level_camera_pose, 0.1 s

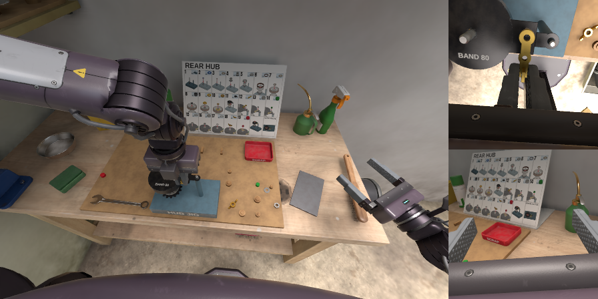R 358 410 258, -44 0 90, 90 0 44, 110. L -113 420 238, 0 100 0, 100 0 -7, 9. Base. Camera 623, 0 78 63, 100 0 0
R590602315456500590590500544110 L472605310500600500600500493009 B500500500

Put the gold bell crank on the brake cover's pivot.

R590602314 L472606310500600500600500493006
